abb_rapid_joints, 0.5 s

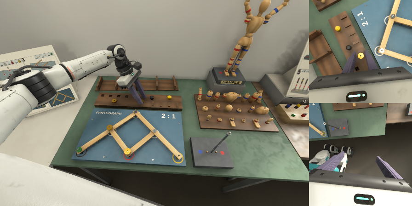R joints 101 85 -70 132 -67 112 -128, 280 -342 300, 0 0 -100, 0 -100 0, 128. L joints 67 35 -71 60 -88 80 -76, 567 213 55, -4 -37 -93, -99 10 0, 35. Torso joints 339. Base. Head 16 50. Camera 144 21 564, 62 18 -76, 28 -96 0
T_ROB_R: MoveAbsJ [100.9,84.6,-69.7,131.9,-67.3,111.9,-128.0], vmax, fine, tool0;
T_ROB_R: g_MoveTo 128.0;
T_ROB_L: MoveAbsJ [66.8,35.5,-70.6,60.5,-87.6,79.6,-76.1], vmax, fine, tool0;
T_ROB_L: g_MoveTo 35.4;
Set_torso [339.3];
Set_base [0.0,0.0,0.0];
Set_head [16.1,49.8];

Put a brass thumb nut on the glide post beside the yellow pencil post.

T_ROB_L: MoveAbsJ [65.7,34.5,-70.9,58.2,-87.8,78.3,-77.9], vmax, fine, tool0;
Set_base [0.2,0.0,0.0];
